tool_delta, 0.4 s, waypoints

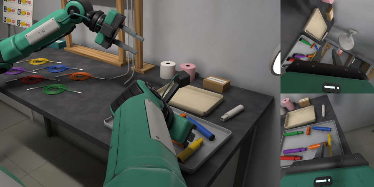R 101 369 527, 52 66 54, 72 1 -69, 23. L -12 244 826, 86 46 -22, 49 -87 6, 34. Camera 435, 0 45 89, 100 1 0

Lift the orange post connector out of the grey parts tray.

R555407571488504511499 L501500501
